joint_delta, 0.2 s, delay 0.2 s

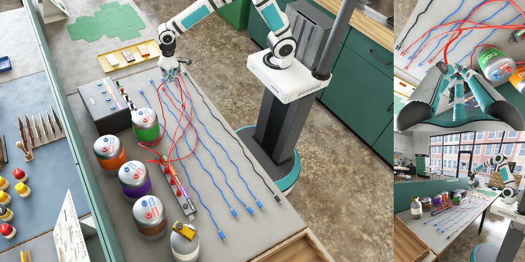R joints 18 25 98 0 57 -11, 579 -166 279, 0 0 -100, 99 -12 0, 4, tips 0 -10 146, 3 -1 148, 8 9 148, -4 6 150, -8 -3 146. Torso joints 747. Base. Camera 1008 910 1285, -30 -56 -78, -88 47 0

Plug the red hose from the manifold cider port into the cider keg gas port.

R521534442500521113522t500521486i470510476m480473475r521470473l529510477 B500500500
